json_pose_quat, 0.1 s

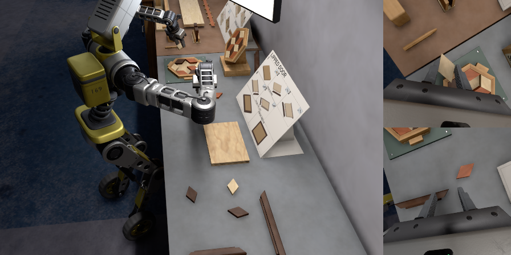R 411 -182 926, 26 38 -89, 83 -56 0, 51. L 552 252 933, 40 14 -91, 33 -95 0, 37. Base. Camera -359 -1220 1897, 41 60 -69, 83 -56 0
{"right": {"position": [0.411, -0.182, 0.926], "rotation": [0.109, -0.857, -0.458, -0.208], "gripper": 0.051}, "left": {"position": [0.552, 0.252, 0.933], "rotation": [0.037, -0.963, -0.161, -0.214], "gripper": 0.037}, "base": [0.000, 0.000, 0.000]}

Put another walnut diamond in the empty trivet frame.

{"right": {"position": [0.390, -0.234, 0.925], "rotation": [0.097, -0.880, -0.416, -0.209]}, "left": {"position": [0.550, 0.242, 0.932], "rotation": [0.039, -0.961, -0.172, -0.213], "gripper": 0.031}}
